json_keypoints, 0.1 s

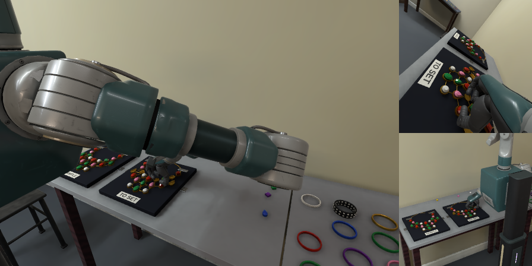R 379 2 28, 2 7 -100, 20 98 7, 15, tips 16 26 105, 17 68 108, 6 44 74, -10 40 66, -21 39 59. Base. Camera -107 -435 491, 82 43 -39, 45 -89 -3
{"arm": {"points": [376.9, -6.2, 147.5, 375.9, -15.1, 26.6, 382.9, 19.0, 29.1], "thumb": [16.4, 26.1, 105.4], "index": [17.3, 68.2, 108.0], "middle": [6.3, 43.6, 74.1], "ring": [-9.7, 40.1, 65.9], "little": [-21.0, 39.0, 59.4]}, "base": [0.0, 0.0, 0.000]}

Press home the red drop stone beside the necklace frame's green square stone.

{"arm": {"points": [376.8, -6.8, 136.6, 375.3, -15.9, 15.6, 382.4, 18.3, 18.1], "thumb": [16.6, 25.5, 106.8], "index": [17.3, 68.1, 107.9], "middle": [6.3, 43.7, 74.2], "ring": [-9.8, 40.7, 65.6], "little": [-20.8, 39.6, 58.6]}, "base": [0.1, 0.1, 0.000]}
